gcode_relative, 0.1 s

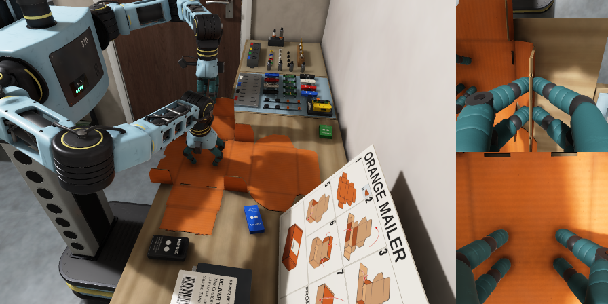R 449 -26 23, 1 25 -97, 100 -1 0, 49, tips 18 -33 131, 19 33 131, -19 33 131, -19 -33 131. L 433 136 129, -1 -10 -100, 1 100 -10, 0, tips 19 6 131, 19 -7 131, -19 -7 131, -19 6 130. Base. Camera 613 -686 634, -11 74 -66, 99 14 0

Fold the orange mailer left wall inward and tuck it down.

T1 G91 G1 X0.0 Y0.0 Z0.0 A0.0 B0.0 C0.0 S49.3
T2 G91 G1 X-0.1 Y-4.0 Z1.5 A2.5 B0.0 C-0.1 S0.0
